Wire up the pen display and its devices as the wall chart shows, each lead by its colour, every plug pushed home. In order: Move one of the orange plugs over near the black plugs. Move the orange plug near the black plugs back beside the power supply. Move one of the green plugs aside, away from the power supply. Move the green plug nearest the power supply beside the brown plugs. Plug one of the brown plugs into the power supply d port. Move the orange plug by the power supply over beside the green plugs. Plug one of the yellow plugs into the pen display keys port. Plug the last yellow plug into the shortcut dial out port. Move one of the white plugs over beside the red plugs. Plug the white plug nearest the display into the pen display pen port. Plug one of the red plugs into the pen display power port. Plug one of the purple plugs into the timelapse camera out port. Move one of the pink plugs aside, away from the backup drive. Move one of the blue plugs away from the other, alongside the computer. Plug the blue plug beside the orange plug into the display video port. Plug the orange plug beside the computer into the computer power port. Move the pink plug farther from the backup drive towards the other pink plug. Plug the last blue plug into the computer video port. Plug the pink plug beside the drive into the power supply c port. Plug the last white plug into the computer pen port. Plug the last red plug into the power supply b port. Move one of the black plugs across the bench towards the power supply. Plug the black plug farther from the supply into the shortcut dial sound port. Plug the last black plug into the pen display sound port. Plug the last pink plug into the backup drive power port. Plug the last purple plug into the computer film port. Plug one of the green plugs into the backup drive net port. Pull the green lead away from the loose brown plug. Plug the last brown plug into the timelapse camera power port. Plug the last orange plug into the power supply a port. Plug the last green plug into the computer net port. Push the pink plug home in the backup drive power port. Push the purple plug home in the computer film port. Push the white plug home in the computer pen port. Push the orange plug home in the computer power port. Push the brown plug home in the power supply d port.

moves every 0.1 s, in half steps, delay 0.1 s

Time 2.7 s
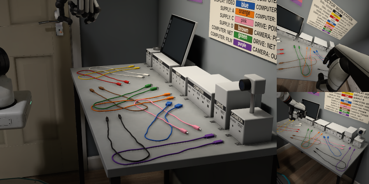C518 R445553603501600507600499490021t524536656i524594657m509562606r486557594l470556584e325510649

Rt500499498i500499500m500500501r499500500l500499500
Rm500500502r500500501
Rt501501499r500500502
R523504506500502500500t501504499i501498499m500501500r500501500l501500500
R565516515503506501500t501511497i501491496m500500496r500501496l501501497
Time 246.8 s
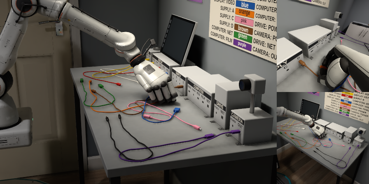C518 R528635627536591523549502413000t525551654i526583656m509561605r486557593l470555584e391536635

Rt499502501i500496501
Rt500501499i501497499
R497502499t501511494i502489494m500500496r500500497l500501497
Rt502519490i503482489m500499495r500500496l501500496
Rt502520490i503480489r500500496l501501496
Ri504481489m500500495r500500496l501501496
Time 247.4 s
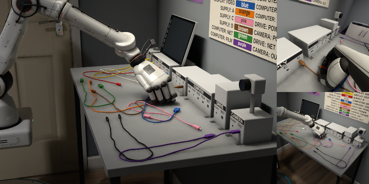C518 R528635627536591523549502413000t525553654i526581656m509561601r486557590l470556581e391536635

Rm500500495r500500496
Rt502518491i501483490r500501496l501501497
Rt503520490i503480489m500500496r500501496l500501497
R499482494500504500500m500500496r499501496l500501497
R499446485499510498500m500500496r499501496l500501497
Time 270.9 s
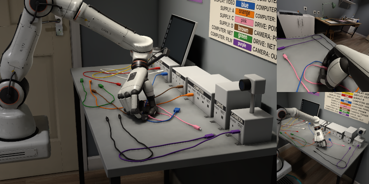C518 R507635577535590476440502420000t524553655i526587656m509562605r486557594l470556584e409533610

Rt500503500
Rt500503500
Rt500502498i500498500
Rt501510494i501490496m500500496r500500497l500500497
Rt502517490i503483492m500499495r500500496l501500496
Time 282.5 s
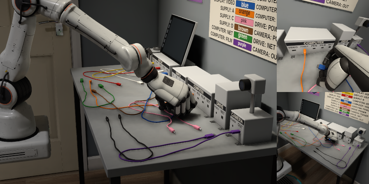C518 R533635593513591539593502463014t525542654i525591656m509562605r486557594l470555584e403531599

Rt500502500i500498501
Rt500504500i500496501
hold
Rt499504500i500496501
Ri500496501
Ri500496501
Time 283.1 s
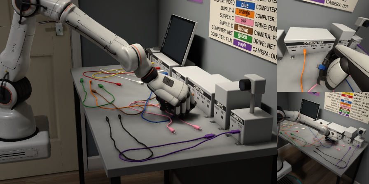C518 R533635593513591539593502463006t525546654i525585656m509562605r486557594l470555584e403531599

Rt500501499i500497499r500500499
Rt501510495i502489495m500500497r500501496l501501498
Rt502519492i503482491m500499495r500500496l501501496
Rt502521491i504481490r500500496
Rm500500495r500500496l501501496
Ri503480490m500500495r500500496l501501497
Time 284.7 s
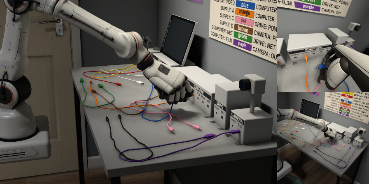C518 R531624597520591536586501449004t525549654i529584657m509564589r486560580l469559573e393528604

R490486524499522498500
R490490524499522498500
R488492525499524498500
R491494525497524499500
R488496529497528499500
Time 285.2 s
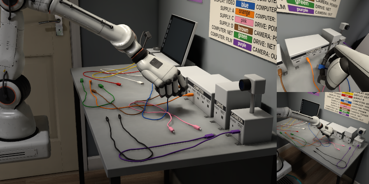C518 R529621603529591530573499431004t525549654i528583657m509564589r486561579l469559572e387528606

R488498532499532498500
R488498533498534496500
R489500535496534497500
R488504536497532499500
R487506534497534499500
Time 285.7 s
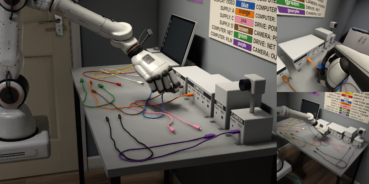C518 R526621611539590518548496413004t525549654i528583657m509564589r486562579l469559572e388528609

R487506534497534499500
R487508534498532501500
R489508531498528501500
R489508526498524501500
R492506515500516500500
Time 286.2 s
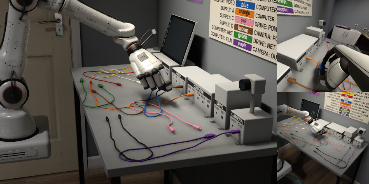C518 R524622619544590503521493402004t525549654i528583657m509564589r486562579l469559572e396530614

R496504505501506502500
Rt503519491i501480489
Rt502515493i500484491m500500499r499500499
Rt502511496i499488494m500500498r499501498l500501499
Rt502509496i500490495m500500499
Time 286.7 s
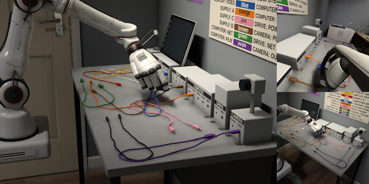C518 R523623620543590501516493402004t524549654i526584657m509564588r485561579l468559572e398530615

R499498498r500500499l501500500
Rm500500501r500500501
R499498498
hold
R499498498
hold
R513502502
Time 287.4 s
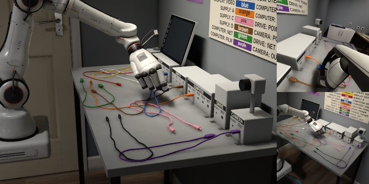C518 R523623620543590501516493402005t525548654i525583657m509564588r485562579l469560572e398530615

R548510508
R571514514500498500500
R566514512t501510496i502490495
R546508509t501513495i503488494
R531504506501498497500t501515493i503485492
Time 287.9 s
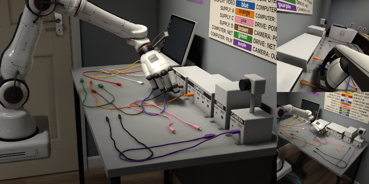C518 R537626623542591501517493402005t525548654i525583657m509564588r485562579l469560572e411535620

R520502503t501517492i503483491
hold
Rt501513495i502487494m500500499r500500499
Rt501509496i501490495
Rm499500500
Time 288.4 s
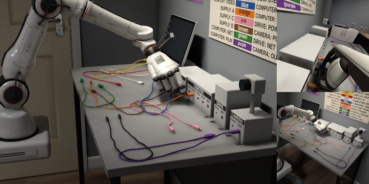C518 R540627624543590502518494402005t524548654i525583657m509564588r486562579l469560572e413536620

R502498499i502490495m500500501
R507498501
R513498502
R513498502
R510498501
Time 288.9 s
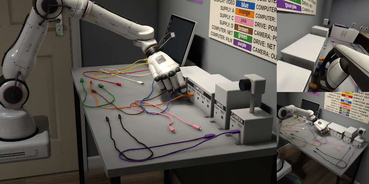C518 R543626625543590502518494402005t524548654i525583657m509564588r486562579l469560571e415537621

Rt501512495i502489494r500500501
Rt503514495i503486493
R503500501t503516493i503484491
Rt504518492i504482490
R500500500t504521490i504479488
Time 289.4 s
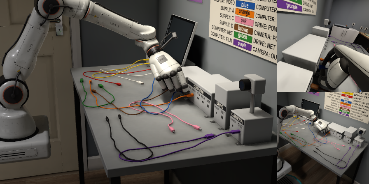C518 R543626625543590502518493402004t522548654i525584657m509564588r486562579l469560572e415537621

R496500500t504520491
R495498498
Ri501480488r500500499
R497498495t503515493i500484491m500500499
Rt502511496i499489494m500500498r499501498l500501499
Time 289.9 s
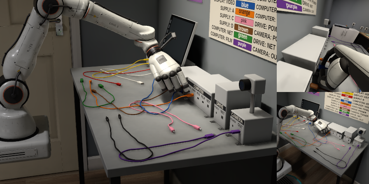C518 R543627624543590502518494402004t523549654i529583657m509564588r486561579l469560572e414537621

Rt502509497i499490495m500500499
Rr499500500l501500500
Rm500500501l501499501
hold
hold
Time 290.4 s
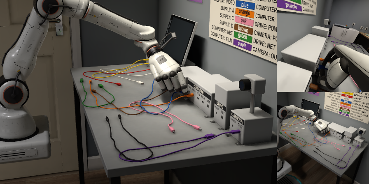C518 R543627624543590502518494402005t524548654i525583657m509564588r485562579l468560572e414537620

R498498501
hold
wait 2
R503498501
R508496502
hold
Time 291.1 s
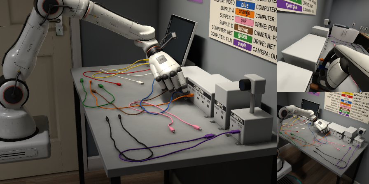C518 R543626624543590502518493402005t524548654i525584657m509564588r485562579l468560572e415537621

Rt502512495i503488494m500500501
Rt502514494i503486493
Rt502516493i503484491
Rt503518492i503482490
Rt504520490i504480488
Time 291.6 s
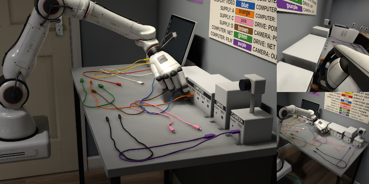C518 R543626625543590502518493402004t523549654i526584657m509564589r485562579l468560572e415537621

R504500503i504479488
hold
R507498505500498500500
hold
hold
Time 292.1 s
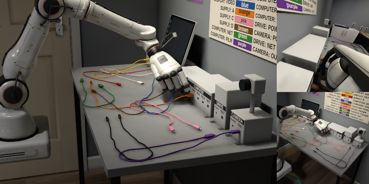C518 R544627625543590502518494402004t523549653i528584657m509564589r485562579l468560572e415537621

R505500504
R508502507
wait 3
R509502509
R510502510
hold
hold
R499502507
R491502505
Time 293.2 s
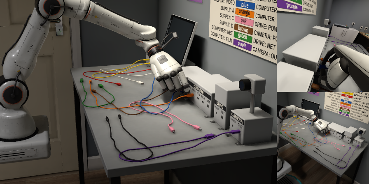C518 R544627625544590502517494402004t523550653i528584657m509564589r485562579l468560572e415537621

R491502505
R495498503
hold
hold
hold
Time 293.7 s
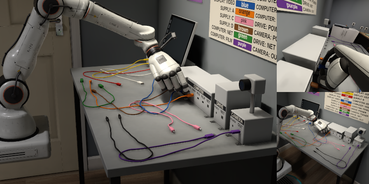C518 R543627626543590502518494402004t524549654i528584657m509564589r485562579l468560572e414537621

Rt502516493i500483491m500500499
Rt502512495i500487493m500500498r500501498l500501499
R498496496t501508497i500490495r500501499
R499494494m499500500l501500500
R499494494m500500501r500500501
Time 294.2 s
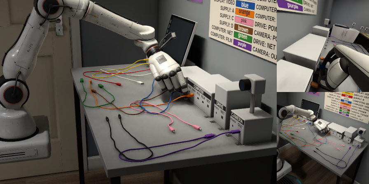C518 R543627625543590502518494402004t523549654i525584657m509564587r485562578l468560571e414537621

hold
hold
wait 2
R499496498
hold
hold
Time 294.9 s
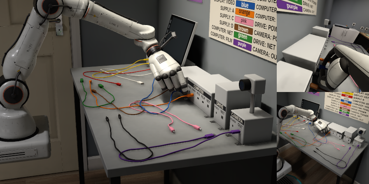C518 R543626625543590502518494402005t523548654i525584657m509565588r485562579l468560571e414537621

hold
hold
R498498501t500509496m500500501l501500501
hold
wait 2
R504498500
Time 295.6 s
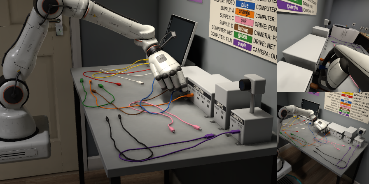C518 R543626625543590502518494402005t522548654i525584657m509565589r485562579l469560572e414537621

R511498499
hold
Rt502510496i502489494r500499500
Rt504512495i503487493
Rt504514494i503485492
Rt504517492i503482490
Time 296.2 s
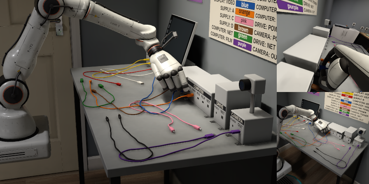C518 R544626625543590502518494402004t520549653i526584657m509565589r485561580l469560572e415537621

R497496499t504519491i503480489
R495498498t504520490i504479488
R494498497t504519491i504481489
R497498495t503514494i503485492m500500499r500501498l500500499
Rt503513494i497488493
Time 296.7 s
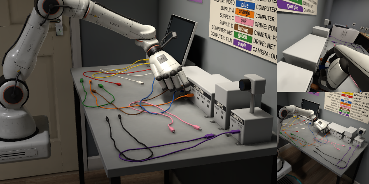C518 R543626624543590502518494402004t521549654i529583657m509565589r485561580l469560572e415537621

Rt503509496i500491495
hold
Rr500500501l501500501
Rm500500501
hold
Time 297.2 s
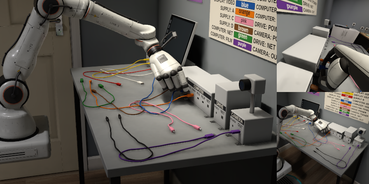C518 R543626624543590502518494402004t522548653i526584657m509565588r486562579l468560571e415537621

hold
hold
hold
Rt501510496i501489495
Ri501490495
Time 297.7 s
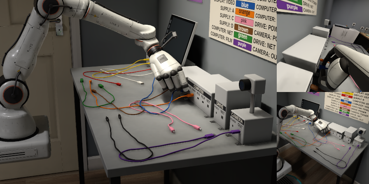C518 R543626624543590502518494402004t522548653i526584657m509565589r486562579l468560572e415537621

R494498501502506492500i502491496
R489500501503514485500
R490500503502514483500t502509496
R492500502501512486500
hold
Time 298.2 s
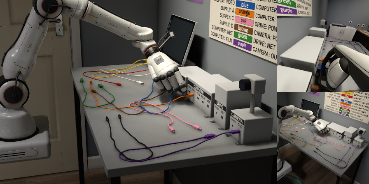C518 R542626625552585500510494401004t521549653i526584657m509565589r486562579l468560572e413536621

hold
hold
R500500500
R503502501
hold
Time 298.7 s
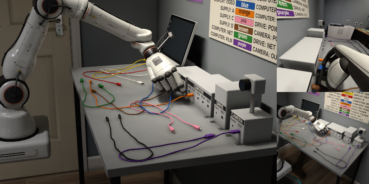C518 R543626625553584499508494400004t521549653i526584657m509565589r486562579l468560572e414537622

hold
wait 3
R499496498
hold
hold
hold
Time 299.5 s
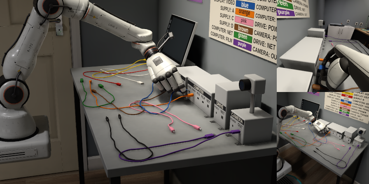C518 R543626625553585499508494400004t521549653i526584657m509565589r486562579l468560572e414537622

R505498502
R510498501
R507498501
Rt503511496i501489495
Rt504513495i502487494
Rt504515493i502485492
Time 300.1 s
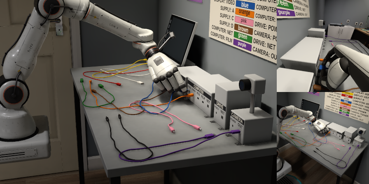C518 R544626625554584499507494400004t520549653i526584657m509565589r486562579l468560572e415537622

Rt504518492i503482491
R505500502t505520490i504480489
R507500501i504480489
R508498502i499481489
R505498502500500500500t509519492i494481489
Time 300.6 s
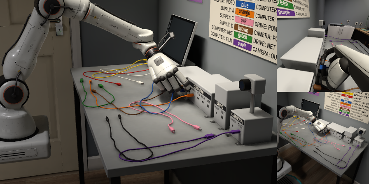C518 R544626625554584499507494400002t518550652i531583657m509565589r486562579l468560572e415538622

Ri502478487
hold
Rt507518493i503480489
Rt507520492i501478487
hold
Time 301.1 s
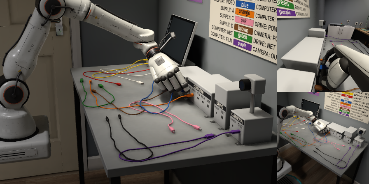C518 R545626625554584499507494400003t520550653i528584658m509565589r486562579l468560572e416538622

R496498500t507520491
R492498498t507518492i503480488
R493502495t506515494i503482490m500500499r500500499
R495506496t505511496i502487493m500500498r500501498l500500499
R498506496t504509497i502489494m500500499r500500499
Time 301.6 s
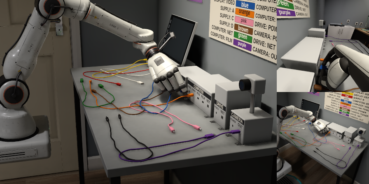C518 R544627625554584499507494400004t521549654i526584658m509565588r486562579l468560572e415537622

Rt504510496i502488494l501500500
Rt504513495i502486493m500500501
Rt504515493i503484491l501500501
Rt504518492i503481489r499500500
R498500496501488497500t504520491i504479488
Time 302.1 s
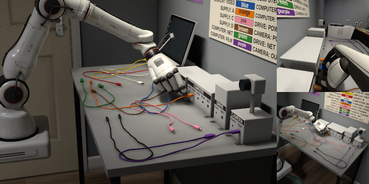C518 R544627625554584499507494400004t521549654i526584658m509565588r486562579l469560571e415537622

R496500493502476495500t505521490i505478487
R496498493502478495500t505521490
hold
hold
hold
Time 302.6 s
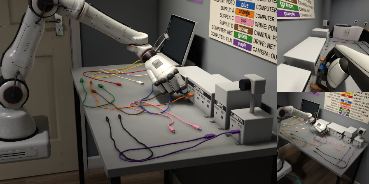C518 R543627625556583506519494402004t520549654i525584658m509565588r485562579l468560572e410535619

R501500502
R504498503
hold
hold
Rt503519491i504480488
Rt504521490i505478487
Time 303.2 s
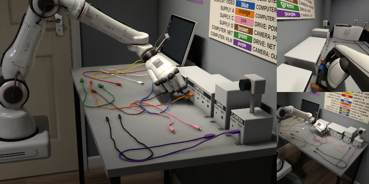C518 R544627625556583506519494402004t520549654i525584658m509565588r485562579l468560572e411535619

Rt504521490
R504500500
R510498501
R508500502
R503500501t505518492i504479488
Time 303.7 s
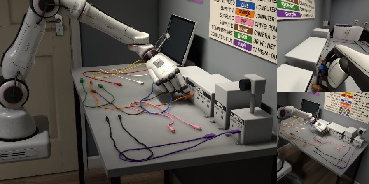C518 R545626625556583506519494402004t518550653i525584658m509565588r485562579l468560572e412535620

Rt506519492
Rt509520492i503478487
hold
hold
R497500499
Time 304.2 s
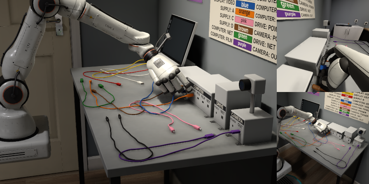C518 R545626625556583506519494402003t519550653i530584658m509565588r485562579l468560572e411535620

R493500499
R495500498
R498496496t507516494i500482490
Rt506512496i499486493m500500498r500501498l500500499
Rt506509497i498488494m500500499r500500499
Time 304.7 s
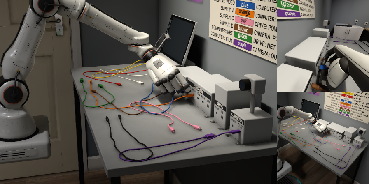C518 R545627625556583506519494402003t520550653i530583658m509565588r485562579l468560572e411535619

Rl501500500
Rm500500501r500500501
R497500499t504512495l501500501
Rt503513495i502486493
Rt504516494i503484491m500500501
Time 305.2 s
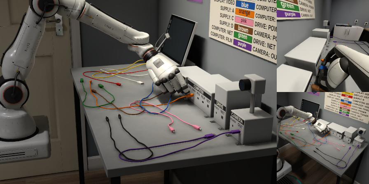C518 R544626625556583506519494402005t522548654i525584658m509565588r486562579l468560572e411535619

R498498501t504518492i504482489
R497496504t505520491i504480488
Rt504518493i503482490
Rt504513495i502486493m500500498r500500498l500500499
Rt504511496i502489494m500500499r500500499
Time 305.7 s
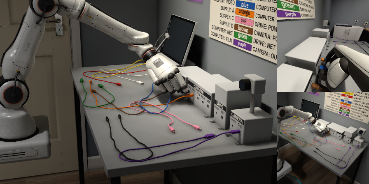C518 R544626625556583506519494402005t522548654i525583658m509565589r486562579l468560572e411535619

Rl501500500
R499498498m500500501
R504498500
R507498501
R504498500i502488494r500500501l501500501
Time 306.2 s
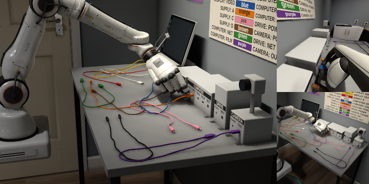C518 R545626625556583506519494402005t522548654i525584657m509565588r486562578l468560571e411535620

Rt504514495i503486493
Rt504516494i503484492
Rt504518493i504482491
Rt505521491i504479488
R504500500t505522490i504477487
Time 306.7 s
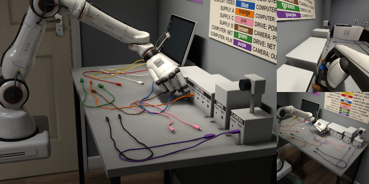C518 R545626625556583506519494402004t522549654i527584658m509565588r486562580l469560572e411535620

R507500501
hold
hold
R505504502
R508504502
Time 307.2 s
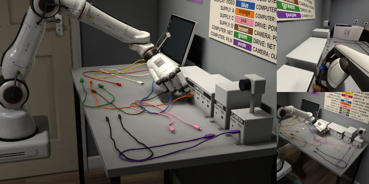C518 R545626625556583506519494402004t520549654i526584658m509565588r486562580l469560572e412535620

hold
hold
R511506503
R516506505
hold
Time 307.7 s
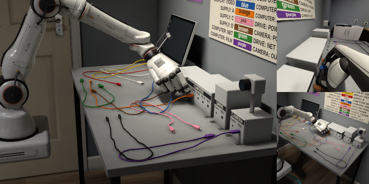C518 R546626626556583506519494402004t520549654i526584657m509565588r486562580l469560572e412536620

hold
R519504506
R522504506
R522504506
hold
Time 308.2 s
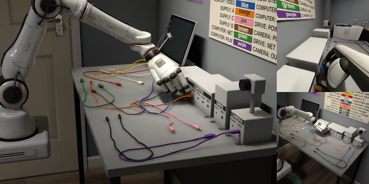C518 R547626626556582506518494402004t520549654i525584657m509565588r486562580l469560572e413536620

hold
hold
R508502502t506519491i504480489m500499502r500499501l501499501
R502502499t505509496i502490494m500498507r500497505l502497504
R501502497t504498500i500502499m500499511r500496507l501498507
Rt503494501i499507500m499499514r500497511l501498507
